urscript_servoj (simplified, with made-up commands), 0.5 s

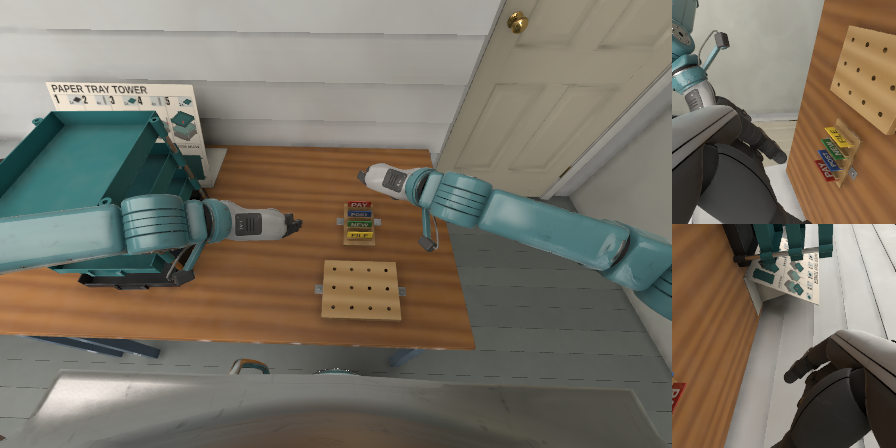R joints 54 41 -74 114 14 -45 6, 521 -87 234, 67 -10 -73, 33 93 17, 57, tips 15 -2 125, 15 95 125, 6 43 74. L joints 60 61 -85 132 31 -36 -14, 411 129 230, 64 -2 -77, 0 100 -2, 48, tips 15 -4 126, 15 -89 127, 6 -43 72. Torso joints 389. Base. Camera 114 2 673, 56 2 -83, 3 -100 0
right: servoj([0.9475, 0.7212, -1.2881, 1.9902, 0.2364, -0.7878, 0.0967])
right: rq_move(104)
right: set_thumb([0.015, -0.002, 0.125])
right: set_index([0.015, 0.095, 0.125])
right: set_middle([0.006, 0.043, 0.074])
left: servoj([1.0457, 1.0640, -1.4758, 2.3034, 0.5353, -0.6235, -0.2468])
left: rq_move(128)
left: set_thumb([0.015, -0.004, 0.126])
left: set_index([0.015, -0.089, 0.127])
left: set_middle([0.006, -0.043, 0.072])
set_torso([0.389])
set_base([0.000, 0.000, 0.0000])

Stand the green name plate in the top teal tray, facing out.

right: servoj([0.9441, 0.6158, -1.5203, 1.6951, 0.2078, -0.4601, -0.1118])
right: rq_move(100)
right: set_thumb([0.015, -0.004, 0.124])
right: set_index([0.015, 0.097, 0.125])
right: set_middle([0.006, 0.043, 0.075])
left: servoj([0.7018, 1.0516, -1.4202, 2.0981, 0.1075, -0.3878, -0.1787])
left: rq_move(103)
left: set_thumb([0.015, 0.002, 0.124])
left: set_index([0.015, -0.096, 0.125])
left: set_middle([0.006, -0.043, 0.074])
